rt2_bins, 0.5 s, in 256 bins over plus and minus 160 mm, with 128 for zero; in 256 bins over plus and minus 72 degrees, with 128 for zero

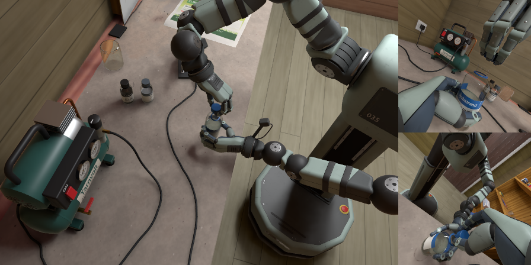R 379 -391 1076, 0 0 -100, -17 99 0, 15, tips 11 24 104, 17 48 104, 4 55 105, -11 47 102. L 386 -399 975, -33 -92 -18, -94 34 -1, 40, tips 13 -10 104, 18 -62 105, 3 -64 105, -11 -64 102. Camera 838 -140 1747, -45 -30 -84, -62 78 5

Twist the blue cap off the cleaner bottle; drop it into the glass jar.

0 128 128 129 128 128 126 254 128 128 128 128 128 128 128 128 128 128 128 128 128 129 128 128 128 128 175 127 128 127 128 128 128 128 128 128 128 128 128
